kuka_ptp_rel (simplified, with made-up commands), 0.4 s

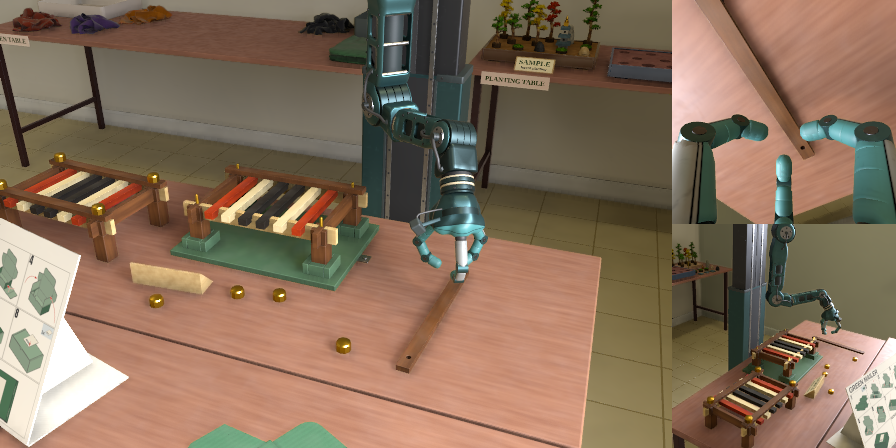R joints -44 -9 110 -14 -63 -159, 319 197 802, 0 0 -100, -91 -42 0, 40, tips 0 -28 137, 25 14 137, -24 14 136. Torso joints 730. Base. Camera 1380 387 1466, -82 -32 -47, -36 93 0

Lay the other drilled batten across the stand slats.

PTP_REL {A1 -0.27, A2 -0.20, A3 0.28, A4 -0.24, A5 -0.07, A6 0.27}
GRIP(40.4)
SET_base({forward 72.2, left 0.0, turn_left -0.01})
